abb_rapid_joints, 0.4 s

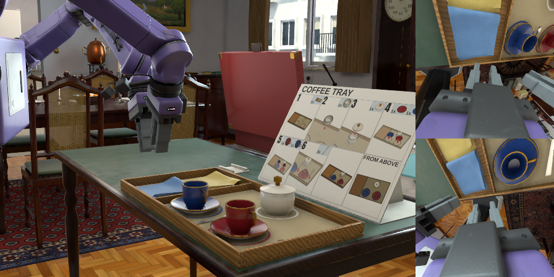R joints 154 32 9 107 2 -65 11, 467 -243 154, -8 35 -94, 21 -91 -35, 24. L joints 131 -4 52 93 -25 -45 89, 447 -129 127, 8 -32 -94, 21 -92 33, 24. Torso joints 693. Base. Camera 376 -1289 342, 18 97 -17, 98 -19 0
T_ROB_R: MoveAbsJ [153.9,32.2,9.3,106.9,1.9,-65.4,10.7], vmax, fine, tool0;
T_ROB_R: g_MoveTo 24.1;
T_ROB_L: MoveAbsJ [131.1,-4.2,51.8,92.7,-25.3,-45.0,88.9], vmax, fine, tool0;
T_ROB_L: g_MoveTo 23.8;
Set_torso [693.0];
Set_base [0.0,0.0,0.0];

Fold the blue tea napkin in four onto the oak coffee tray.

T_ROB_R: MoveAbsJ [153.8,32.2,9.4,106.6,2.1,-65.7,10.7], vmax, fine, tool0;
T_ROB_L: MoveAbsJ [135.7,-1.0,53.3,97.0,-22.9,-47.2,89.7], vmax, fine, tool0;
Set_base [0.0,-0.1,0.0];
